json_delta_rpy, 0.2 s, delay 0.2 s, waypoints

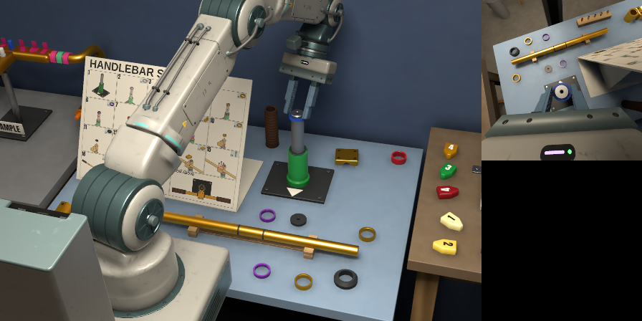R 602 -136 987, -51 12 -85, 24 97 0, 36. Base. Camera -603 -460 1860, 73 28 -63, 31 -95 -6

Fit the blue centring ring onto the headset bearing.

{"arm": {"position": {"x": 0.0, "y": 0.0, "z": -60.0}, "grip": 0.01}, "base": {"forward": -0.2, "left": 0.0, "turn_left": 0.0}}
